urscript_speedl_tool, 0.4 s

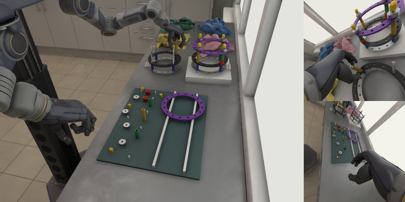R -213 423 412, 0 100 0, 75 0 66, 33, tips 14 23 125, 24 71 125, 6 71 126, -10 40 66, -21 39 59. L 109 539 1166, 3 100 -1, -96 3 -29, 35, tips 15 -22 125, 24 -72 126, 7 -71 125, -10 -40 66, -21 -40 59. Base. Camera 641, -3 62 79, 100 4 0

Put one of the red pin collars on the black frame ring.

speedl(in_tool([0.000, 0.000, 0.000, 0.00, 0.00, 0.00]), a=5) # right
rq_move(169) # right
set_thumb([0.000, 0.000, 0.000]) # right
set_index([0.000, 0.000, 0.000]) # right
set_middle([0.000, 0.000, 0.000]) # right
set_ring([0.000, 0.000, 0.000]) # right
set_little([0.000, 0.000, 0.000]) # right
speedl(in_tool([0.011, 0.003, -0.152, -0.01, 0.00, 0.18]), a=5) # left
rq_move(165) # left
set_thumb([0.000, 0.000, 0.000]) # left
set_index([0.000, 0.000, 0.000]) # left
set_middle([0.000, 0.000, 0.000]) # left
set_ring([0.000, 0.000, 0.000]) # left
set_little([0.000, 0.000, 0.000]) # left
set_base([0.000, 0.000, 0.000])
